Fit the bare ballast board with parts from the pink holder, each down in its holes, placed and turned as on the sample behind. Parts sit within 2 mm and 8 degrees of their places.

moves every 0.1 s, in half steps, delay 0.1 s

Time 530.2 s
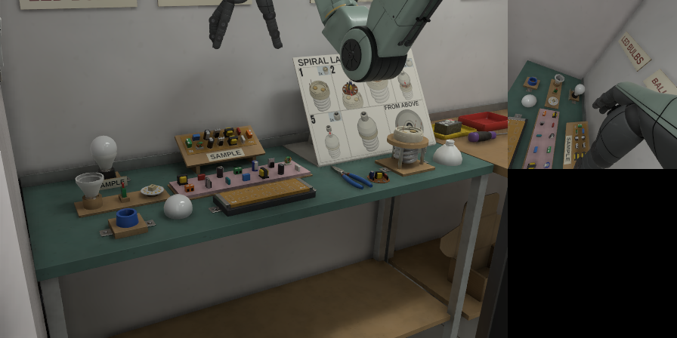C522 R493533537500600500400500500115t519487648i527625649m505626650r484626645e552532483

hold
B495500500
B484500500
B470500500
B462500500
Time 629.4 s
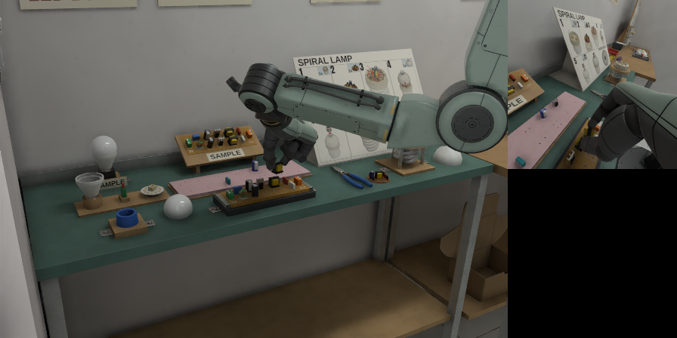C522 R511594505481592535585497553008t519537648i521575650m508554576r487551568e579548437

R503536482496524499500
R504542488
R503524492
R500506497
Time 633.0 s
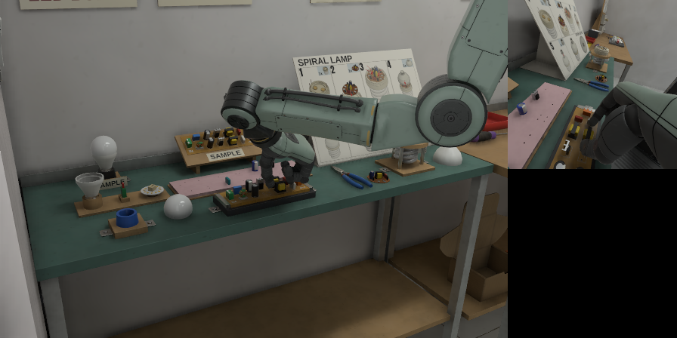C522 R512603501487593535593499536015t519532649i520581650m508552587r487548579e573547439

R499472519495482496500m500501502
R498492538494464495500
R498500548492456494500
R497498552491450491500
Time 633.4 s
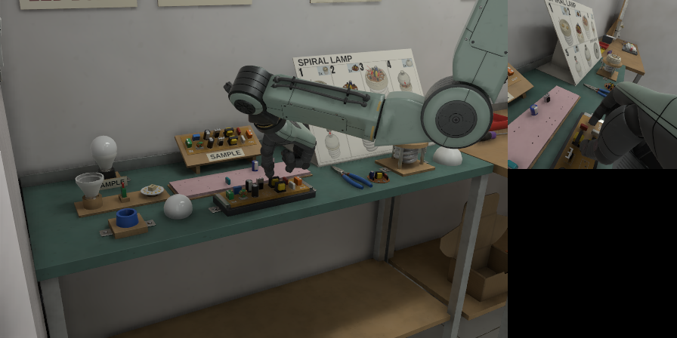C522 R511598506484595529585499552017t519531649i520582650m508552590r487548579e576547439

R497498552494448491500
R497498552494448491500
R497500552495448489500
R496500554497450490500
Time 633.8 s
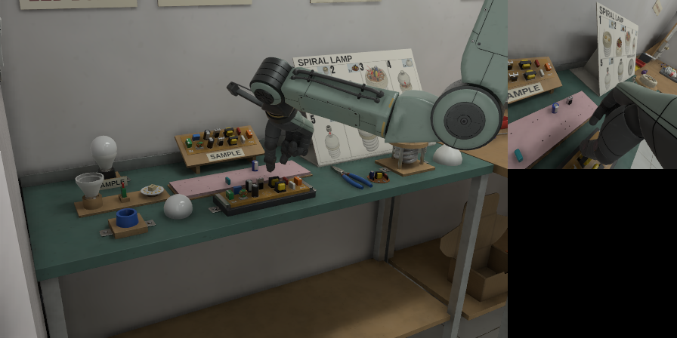C522 R511598517483597515558497581017t519531649i520582650m508553590r487548579e581548439

R494500553498450489500
R494498553500448490500
R494498553501448488500
R495498551501450488500
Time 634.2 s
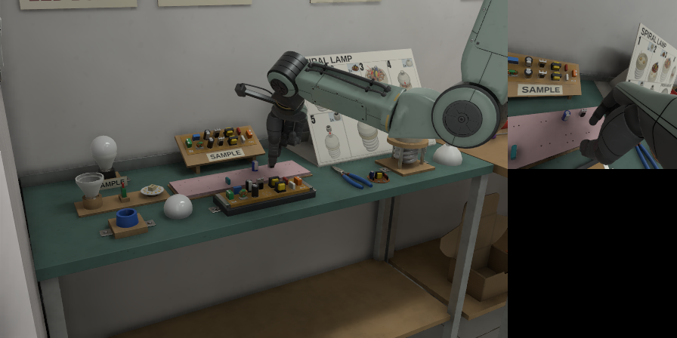C522 R510598529487599507522496597017t519531649i520582650m508553590r487548579e583548441

R494500550503450490500
R494502550504448491500
R494500545505448489500
R496502539507452490500
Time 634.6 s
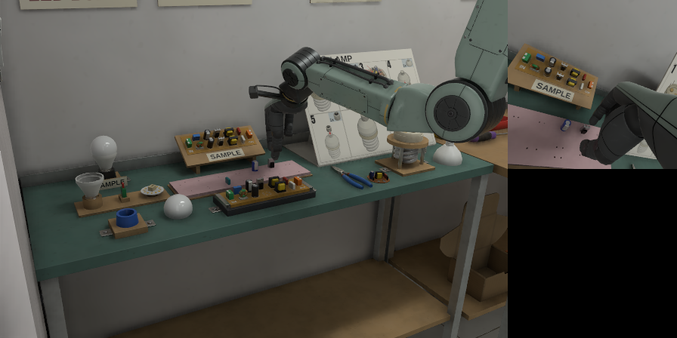C522 R509598540494600505482494598017t519531649i520582650m508553590r487548579e582548446

R496516529504468495500
R498526520501486498500
R497518510
R500506503
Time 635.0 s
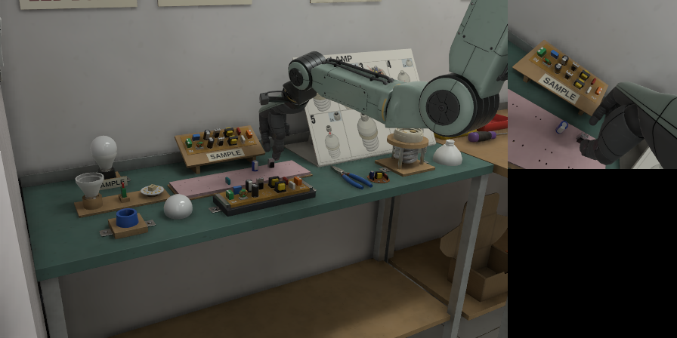C522 R508602545497600506462494592017t519531649i520582650m508553590r487548579e581547450

hold
hold
R500514500t501502500i500499500
R500526500500498500500t500505500i500496500
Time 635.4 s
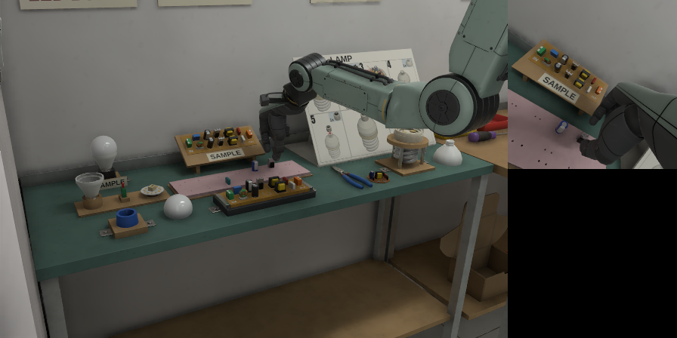C522 R508602546497600506463493593017t519531649i520582650m508553590r487548579e581547450

R500518500i500492500
Rt500504500i500496500
Rt500504500i500495500
Ri500496500
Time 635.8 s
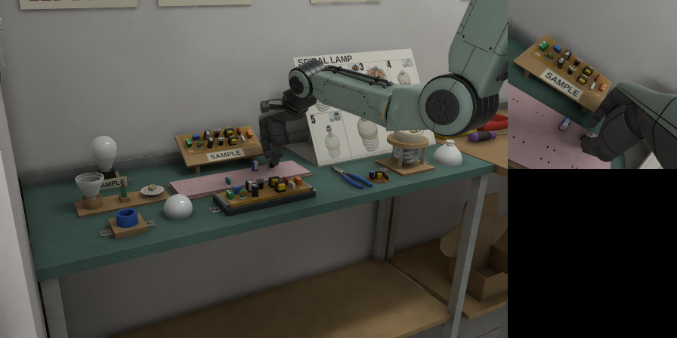C522 R508606546497600506462493592009t519536649i521576650m508553590r487548579e581547450

Rt500501500i500498500
Rt500505499i501494499m500500497r500500498
Rt500501500i500498500m500499500r500500501
Rt500504500i501496500m500500501r500500501
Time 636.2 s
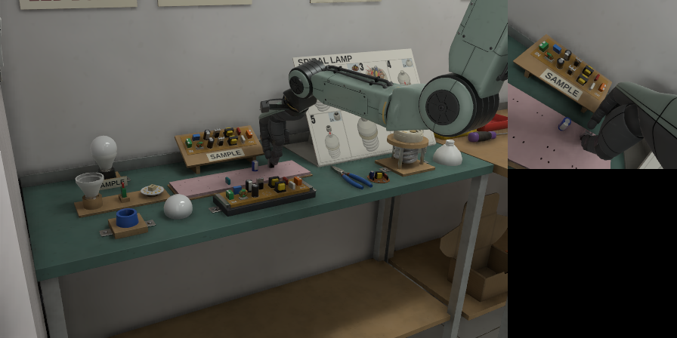C522 R508606546497600506462493592002t520540648i521571650m508553588r487548578e581547450

Ri500497501
Rt500504500i501496500
Rt500504500i501495500
Rt500504500i501494500
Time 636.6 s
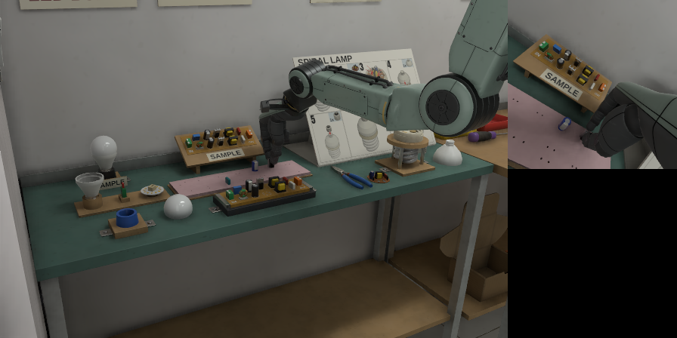C522 R508606546497600506462493592000t520543649i522568650m508553590r487548580e581547450

Rt500501500i500498500
Rt500504498i500495497m500500498r500500499
Rt501508497i501491496m500499496r500500496
Rt501511496i501491495
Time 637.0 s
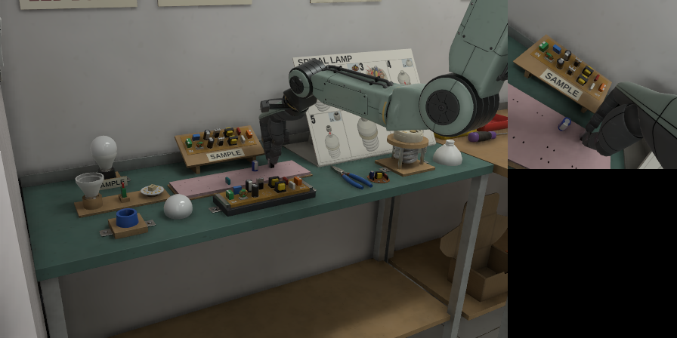C522 R508605546497600506462493592000t519543649i522565651m508553589r487548579e581547450

Rt501511497m500500496r500500496
Rm500500496r500500497
Rm500500496r500500497
Ri502490497m500500496r500500497
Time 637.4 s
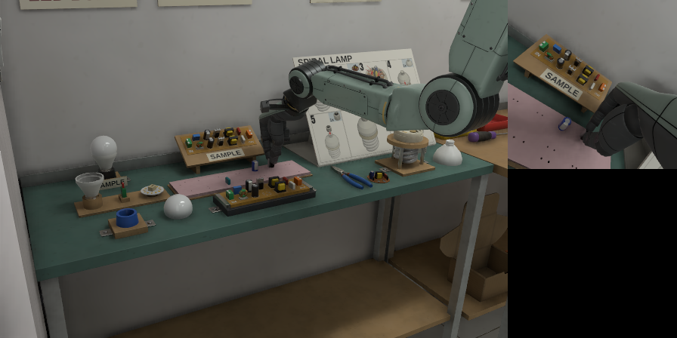C522 R508606546497600506462493592000t519545648i522566650m508552584r487548574e581547450

Rm500500496r500501497
R500492500
R498482499m500500496r500501497
R499462494
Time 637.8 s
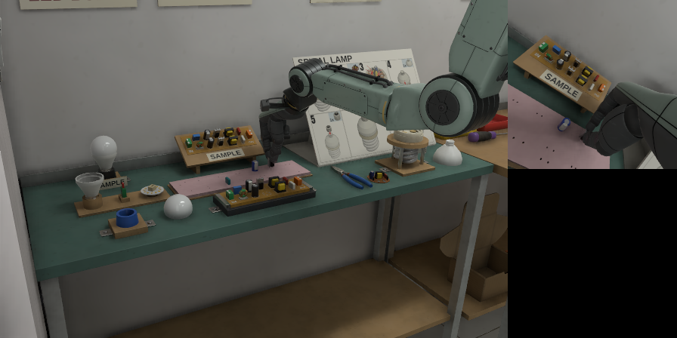C522 R508604546497600506462493592000t519545648i522566650m508552579r487549571e581547450

R498440489
R496448460t502509497m500502498r500501498
R495472425500502500500
R493492404
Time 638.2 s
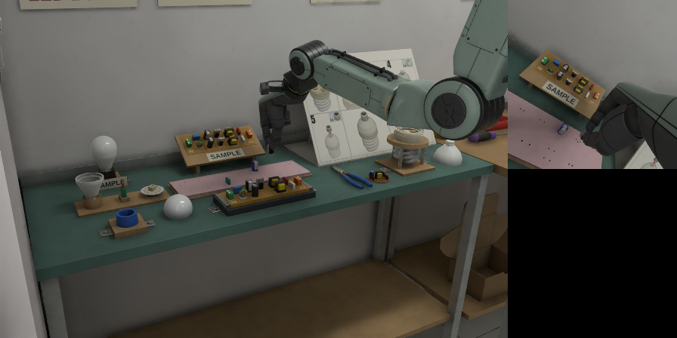C522 R508594539497600506462493592000t519545648i523566650m508554576r487550568e582548447

R489498399
R489502399498500499500
R492504398
R493506401
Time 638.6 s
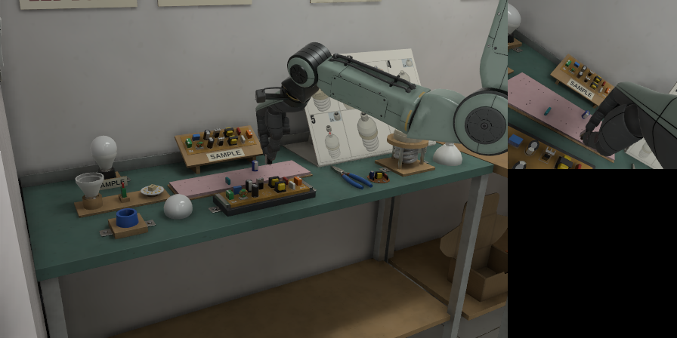C522 R506593514497600507463493593000t520545648i523566650m508554575r487551567e592550434

R492508405497502500500
R493522431
R496542465
R498538489
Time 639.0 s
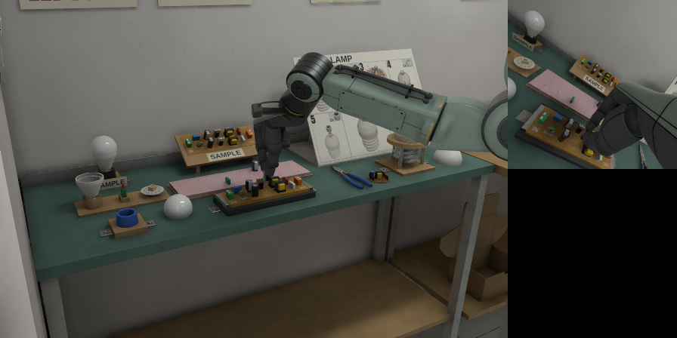C522 R504598499497600506464493593000t520545648i523566650m508554575r487551567e598550430

R500516497
hold
hold
R500502497503502500500
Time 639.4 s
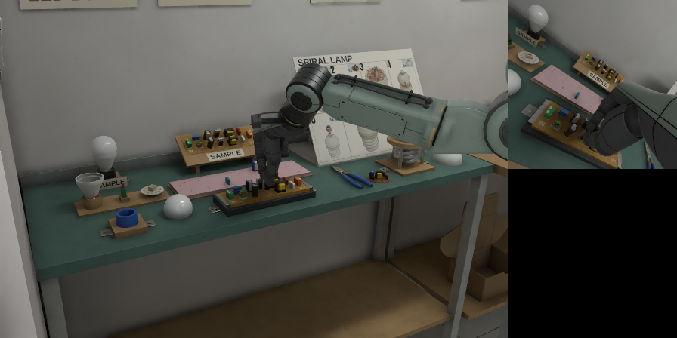C522 R504600499497600506464494593000t520545648i523566650m508554575r487551567e598550430

R498504499503504500500
R498504499503504500500
R500504500
R500504500
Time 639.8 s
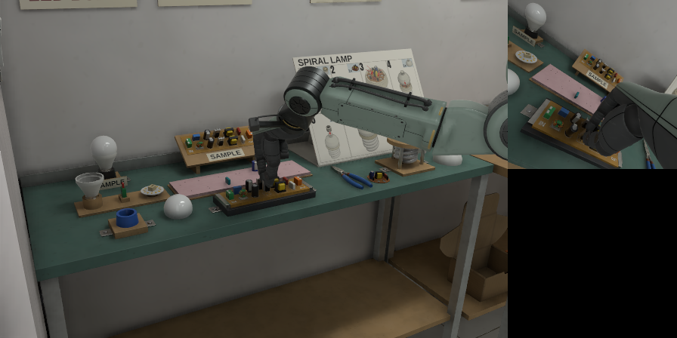C522 R504601499497600508466492594000t520545648i523566650m508554575r487551567e598550430

R500506500
R500506500
R500506500
hold
